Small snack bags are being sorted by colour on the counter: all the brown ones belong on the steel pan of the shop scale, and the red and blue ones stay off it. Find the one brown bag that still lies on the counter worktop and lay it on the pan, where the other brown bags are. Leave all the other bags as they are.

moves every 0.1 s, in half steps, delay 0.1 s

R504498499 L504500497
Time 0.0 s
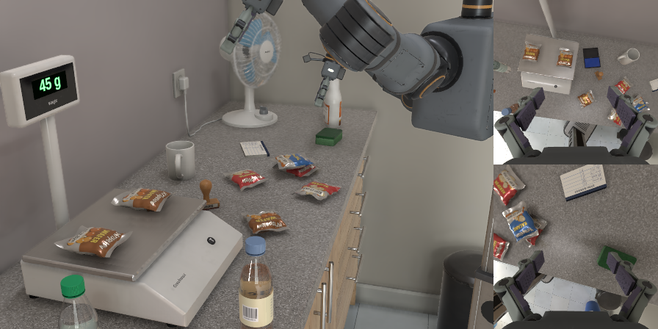C521 R555622703466593490513515598106e624602653 L488547546448584512515495599106e538531468

L511522505495504497500
L519558518490512489500
L528594528483522482500
L531614534478528477500
L535624533474534475500
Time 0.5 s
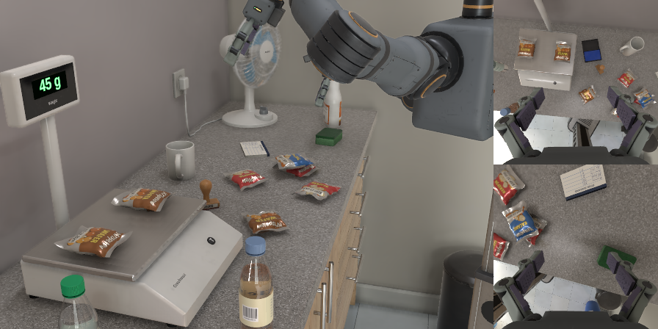C521 R556622703466593490513515598106e624602653 L490556550454588511522500597106e534536469

L537626531475536477500
L540626529475540481500
L538626527478544487500
L536624525480546491500e475522520
L532624524483548494500e476522518
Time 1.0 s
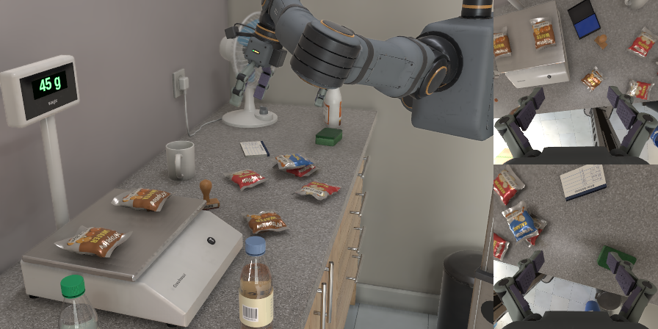C521 R556622703466593490513515598106e624602653 L497582556468595504548512587106e528539474

L528622524485548496500e482514517
L525620523490550497500e482512519
L525620523493550497500e482518517
L527620520497552496500e486518516
L527624518499552494500e485530508
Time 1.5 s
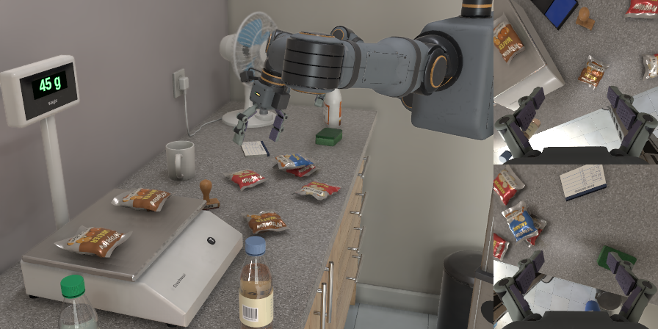C521 R555622703466594490513515598106e624602653 L501608561473596506574517565106e523543477

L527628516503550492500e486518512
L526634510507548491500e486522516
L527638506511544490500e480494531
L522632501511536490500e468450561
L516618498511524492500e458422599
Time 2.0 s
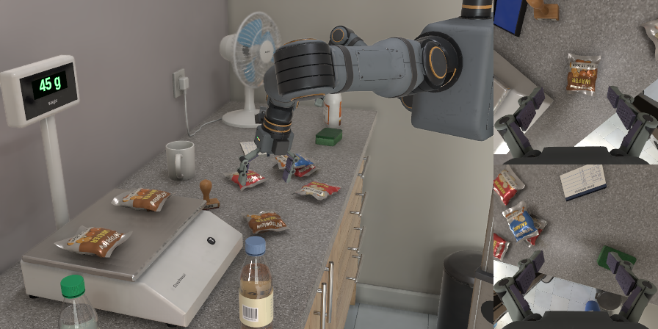C521 R555622703466594490513515598106e624602653 L506635564482597516592511537106e520547480

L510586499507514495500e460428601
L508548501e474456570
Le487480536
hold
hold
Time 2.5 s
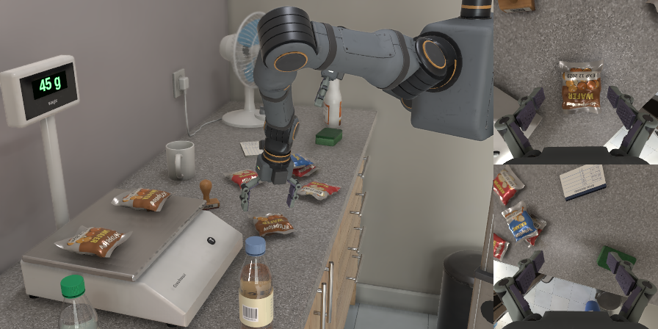C521 R555622703466594490513515598106e624602653 L507649565486597521595507529106e514537494

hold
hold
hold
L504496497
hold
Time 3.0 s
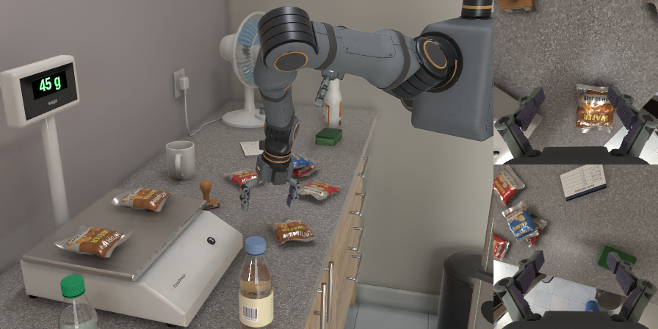C521 R555622703466594490513515598106e624602653 L507649564486597521595507529106e514536495

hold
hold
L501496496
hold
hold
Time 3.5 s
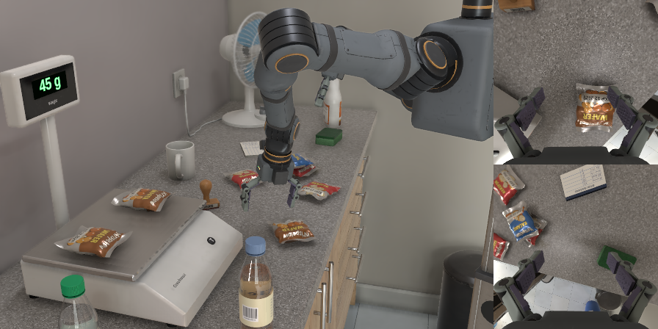C521 R555622703466594490513515598106e624602653 L508649564486597521595507529106e514537494

L525496480492500497500
L547498463481502495500
L567500448470502490500
L575506443466502491500
L564524450473500492500
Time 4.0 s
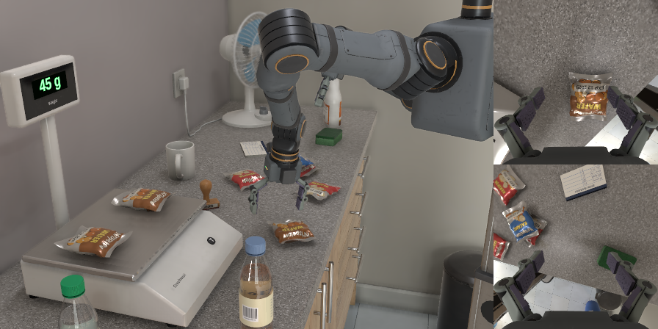C521 R555622703466594490513515598106e624602653 L514649559489599511596507528106e514537493

R502500502 L547544463
L527552478
L514548488
L507532493
hold
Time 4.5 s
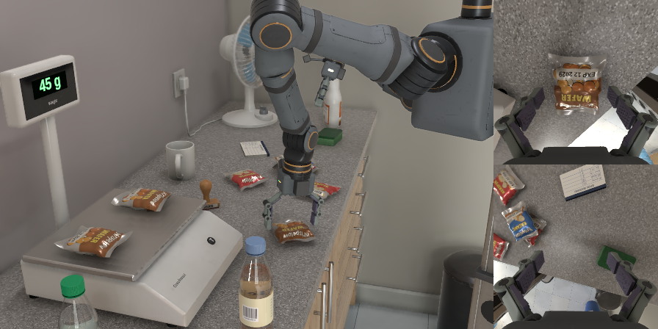C521 R555622703466594490513515598106e624602653 L521657554492600501596507527106e510530513

hold
hold
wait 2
L502498498500500500460
L502498498500500500460
L502498498500500500460
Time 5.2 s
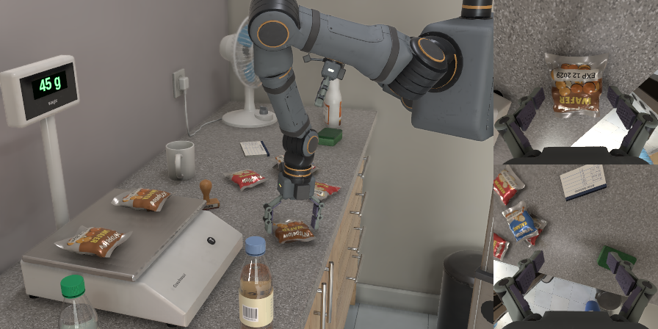C521 R555622703466594490513515598106e624602653 L521659553492600502596507527106e510531517

hold
L502498498500500500460
L502498500500500500465
hold
hold
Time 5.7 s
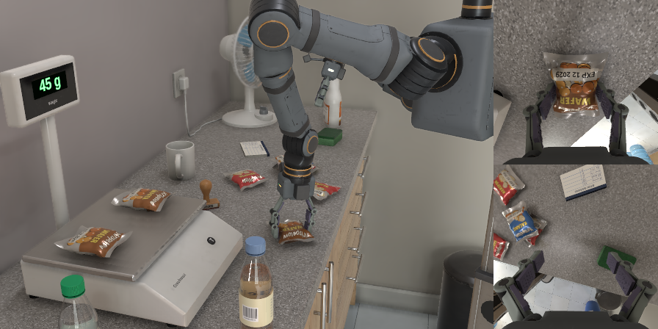C521 R555622703466594490513515598106e624602653 L521659553492600502596507527066e510531517

hold
hold
L497482496500498502500
L495450495501496504500
L488416498501490508500
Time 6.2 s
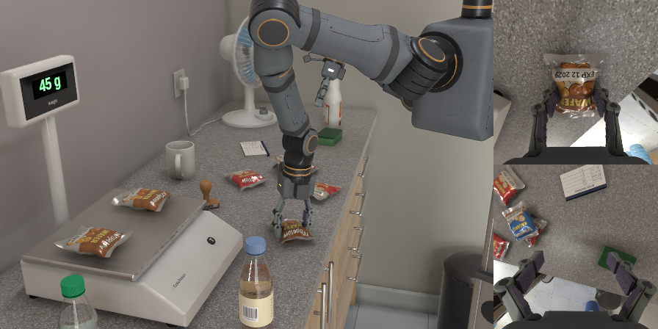C521 R555622703466594490513515598106e624602653 L521658554492600501596507527057e510530517

L478392501500484512500
L476400501500482512500
L484432500e528546427
Le512520472
Le502498500
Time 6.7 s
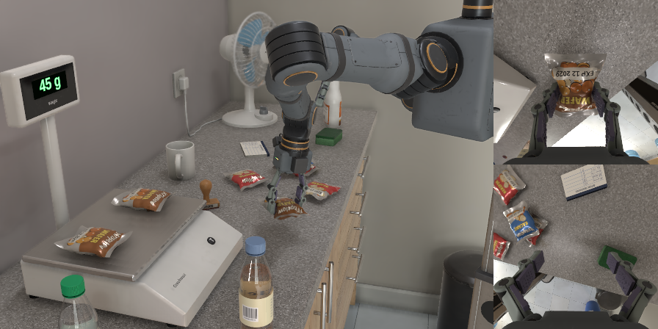C521 R556622702466593490513515598106e624602653 L517642554486599501592513536057e517542486

L500496498498500502500e499496504
hold
hold
hold
L503496495
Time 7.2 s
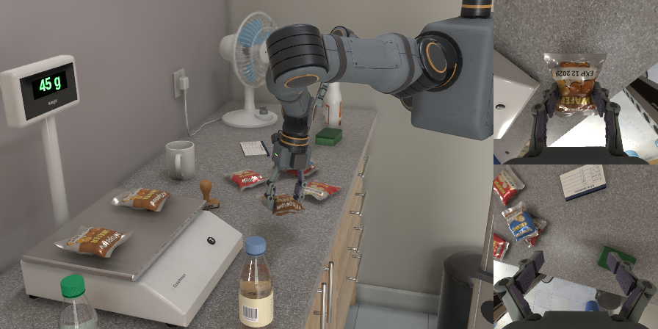C521 R555622703466594490513515598106e624602653 L517641555485599500592514536057e518542485

hold
hold
hold
hold
hold
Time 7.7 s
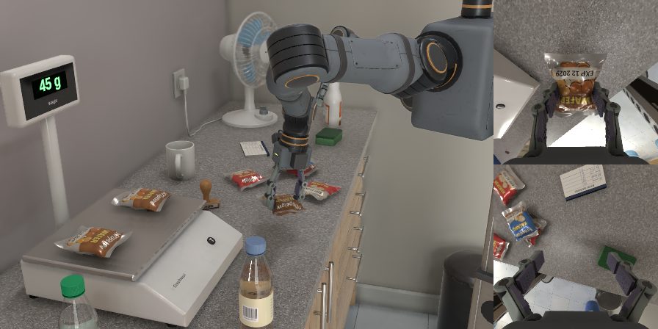C521 R555622703466594490513515598106e624602653 L517640554485599500592514536057e518542485

hold
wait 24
L477468497499488508500e512526474
L451438495498478516500e521548461
L424416491497468521500e524568454
L406412481495462523500e518552467
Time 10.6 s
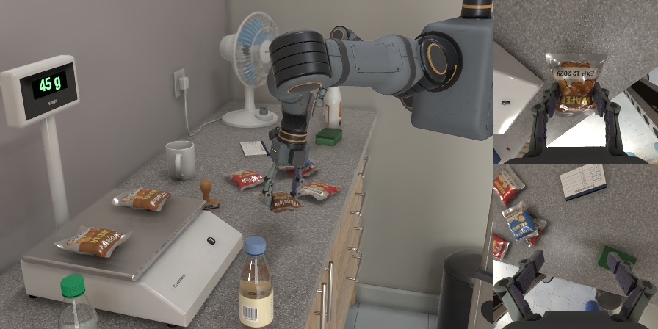C521 R555622703466594490513515598106e624602653 L514637555481598499590517541057e519545482

L395418473495458521500e513542480
L386424466495456519500e505504489
L381434461498456512500e504492497
L378444453499458508500e501462506
L377454447503460504500e501466506
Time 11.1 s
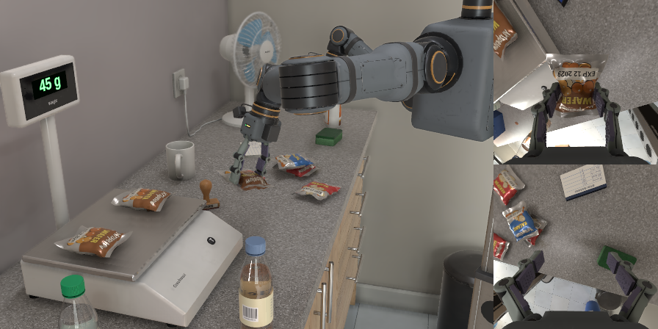C521 R555622703466594490513515598106e624602653 L492621551471595489572529563057e522552478

L378462441504462499500e499454506
L380470436508464497500e501468504
L381474430512468496500e499470510
L382480426514470496500e499478504
L387486419514472498500
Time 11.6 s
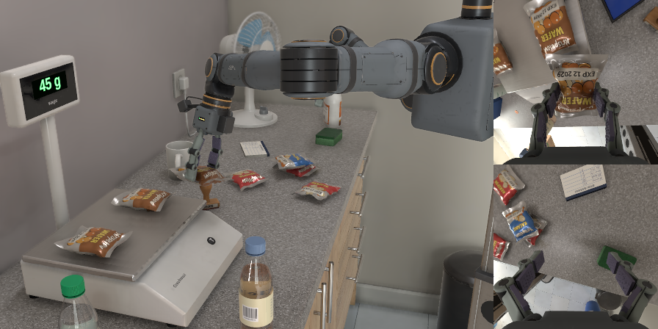C521 R555622703466594490513515598106e624602653 L467615540476596486554525580057e522546478

L392494412514474500500
L396498408514474502500
L402514409517478504500
L411534416517482506500
L432556437515488508500
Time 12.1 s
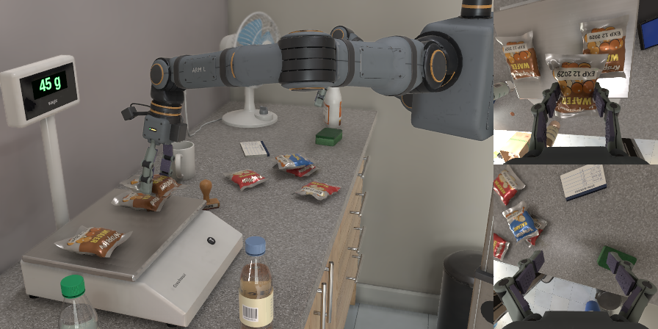C521 R555622703466594490513515598106e624602653 L445614523481598492538515591057e521543480

L454572462513492506500
L475572483
L489560495503500504500
L498538500
L502518502
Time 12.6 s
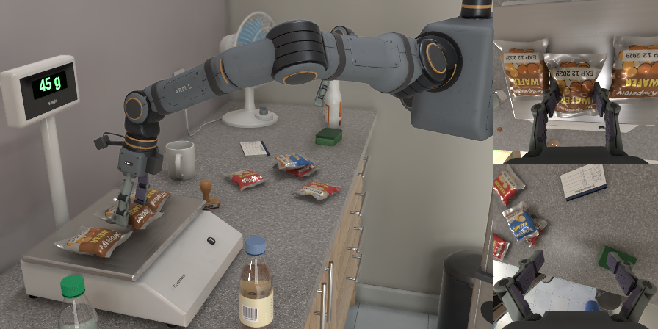C521 R555622703466594490513515598106e624602653 L434627515479598499532508594057e517540487

L504506499500500502500
L506500499
hold
hold
L506498499500500500528
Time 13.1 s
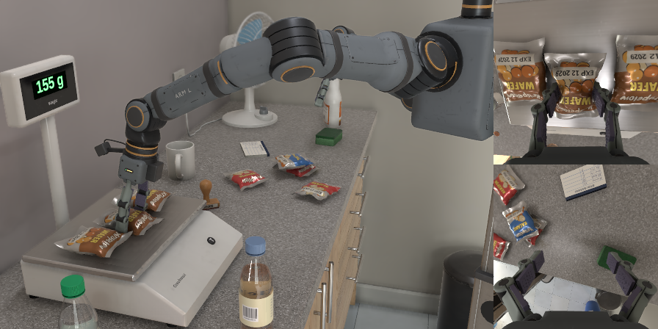C521 R555622703466594490513515598106e624602653 L434630515478597499533508594057e516540488

hold
hold
hold
hold
hold
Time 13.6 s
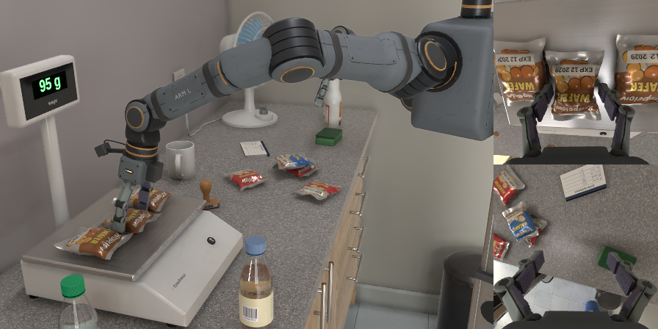C521 R555622703466594490513515598106e624602653 L434630515478598499533508594085e516540488

L506482499
L506454499500500502500
L506418499499500504500
L504384499497500507500
L508364499493498509500
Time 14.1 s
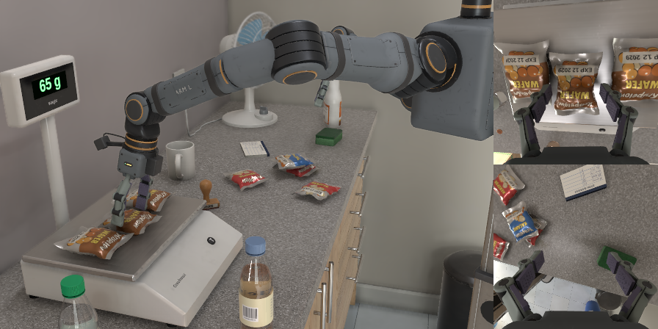C521 R555622703466594490513515598106e624602653 L434625515477597499533509594085e518541485

L516358498487496510500
L522378497485494508500
L520420497
hold
hold
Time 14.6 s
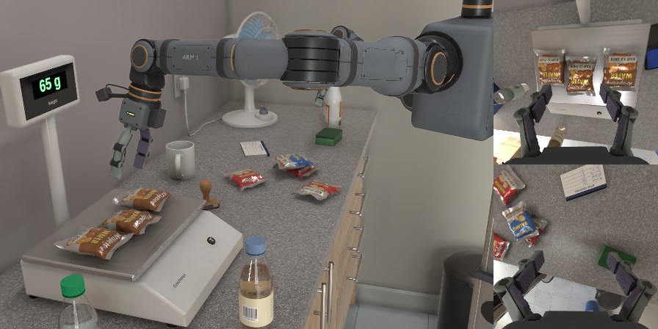C521 R555622703466594490513515598106e624602653 L435601516472596492530517594085e522542479

hold
hold
hold
hold
L510496499
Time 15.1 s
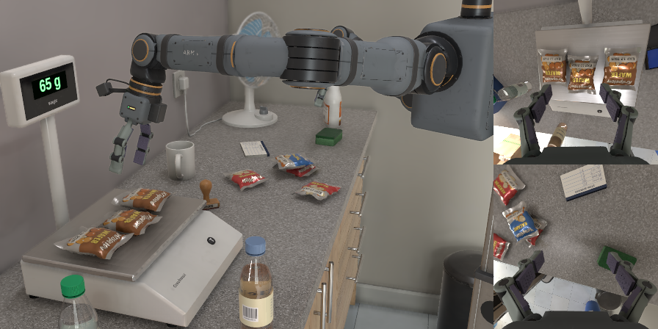C521 R555622703466594490513515598106e624602653 L436599515472596491530518594085e522542479

L512496500
hold
hold
hold
hold
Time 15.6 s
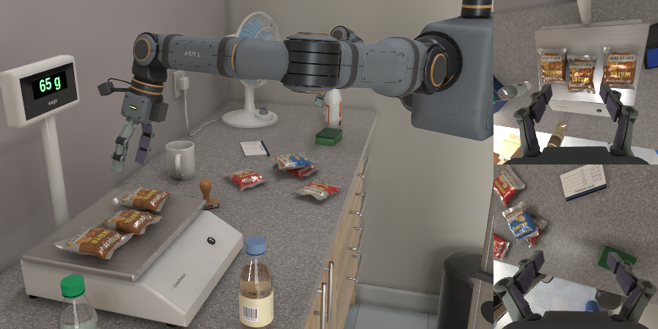C521 R555622703466594490513515598106e624602653 L436599516472595491530518594085e522543478

hold
hold
hold
hold
hold
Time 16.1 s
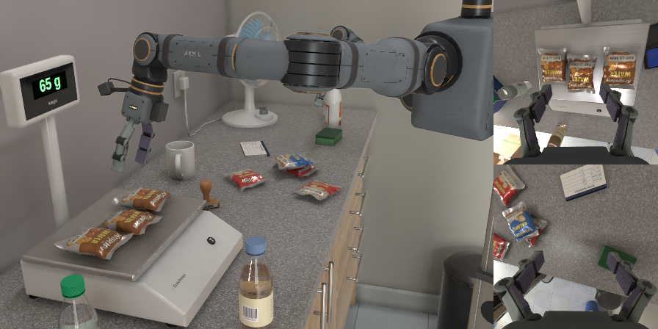C521 R555622703466594490513515598106e624602653 L436599516472596491530518594085e522543478

hold
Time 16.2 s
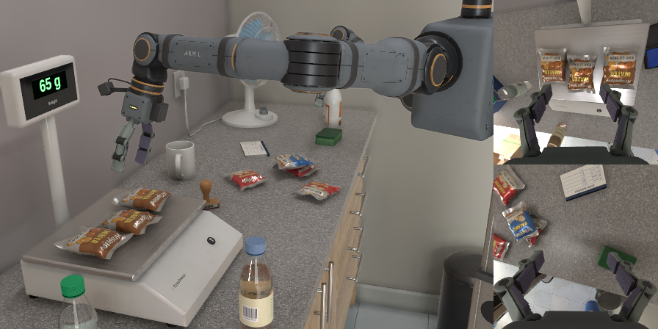C521 R555622703466594490513515598106e624602653 L436599516472596491530518594085e522543478

hold
hold
hold
hold
hold
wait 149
done
